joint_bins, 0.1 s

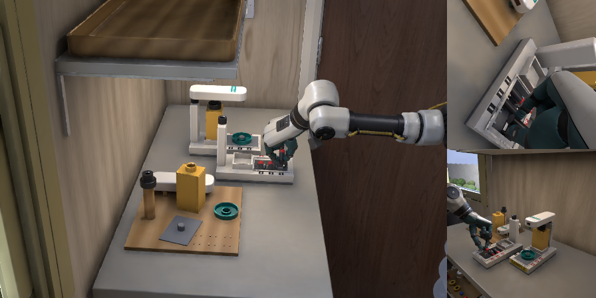R joints -1 41 97 14 -68 1, 416 -529 62, -15 -44 -89, 99 -5 -14, 1, tips 15 36 124, 16 59 125, 7 45 63, -10 43 56, -22 41 51. Torso joints 437. Base. Camera 490 676 715, 5 -88 -47, -100 -7 2

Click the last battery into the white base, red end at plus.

128 127 127 128 130 126 0 128 128 128 128 128 128 128 128 128 128 128 128 128 128 128 128 128 128 128
